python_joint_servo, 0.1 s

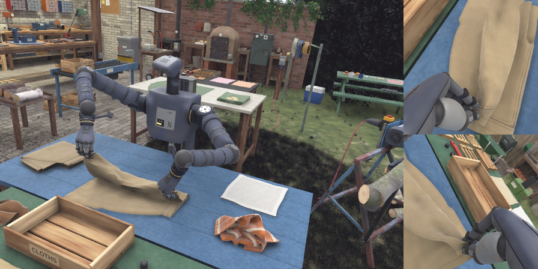R joints -51 145 48 99 107 -35 20, 585 -124 973, 0 0 -100, 82 58 0, 0, tips 14 38 125, 22 51 126, 5 54 127, -11 42 119, -27 49 110. L joints 69 47 -57 77 95 -98 -4, 528 271 887, -57 0 -82, -63 64 44, 0, tips 15 -37 125, 22 -50 126, 1 -51 125, -13 -47 121, -27 -49 110. Torso joints 592. Base. Camera 1525 787 1621, -86 -34 -38, -40 91 9
right.servo_j([-0.883, 2.527, 0.840, 1.734, 1.876, -0.613, 0.345])
right.gripper.move(0.000)
right.move_thumb(0.014, 0.038, 0.125)
right.move_index(0.022, 0.051, 0.126)
right.move_middle(0.005, 0.054, 0.127)
right.move_ring(-0.011, 0.042, 0.119)
right.move_little(-0.027, 0.049, 0.110)
left.servo_j([1.212, 0.815, -0.986, 1.341, 1.651, -1.711, -0.075])
left.gripper.move(0.000)
left.move_thumb(0.015, -0.037, 0.125)
left.move_index(0.022, -0.050, 0.126)
left.move_middle(0.001, -0.051, 0.125)
left.move_ring(-0.013, -0.047, 0.121)
left.move_little(-0.027, -0.049, 0.110)
torso.move(0.592)
base.move(0.000, 0.000, 0.000)

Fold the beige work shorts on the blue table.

right.servo_j([-0.911, 2.549, 0.831, 1.700, 1.865, -0.595, 0.357])
right.move_thumb(0.021, 0.083, 0.099)
right.move_index(0.018, 0.024, 0.112)
right.move_middle(0.006, 0.037, 0.118)
left.servo_j([1.239, 0.744, -1.014, 1.202, 1.665, -1.793, -0.095])
left.move_thumb(0.022, -0.082, 0.099)
left.move_index(0.018, -0.024, 0.112)
left.move_middle(0.005, -0.039, 0.119)
left.move_ring(-0.012, -0.048, 0.122)
left.move_little(-0.027, -0.050, 0.110)
